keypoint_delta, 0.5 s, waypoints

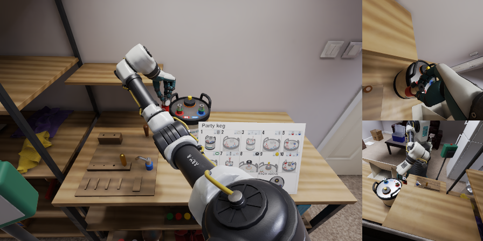R -64 409 672, 11 99 -8, 58 0 82, 16, tips 14 30 124, 24 61 125, 7 61 125, -11 43 56, -22 42 51. Base. Head -56 38. Camera 699, 1 63 78, 100 -2 0

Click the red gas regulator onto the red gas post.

R555458515495500511489499475t503512497i499494498m499494497r500500500l500500500 B500500500
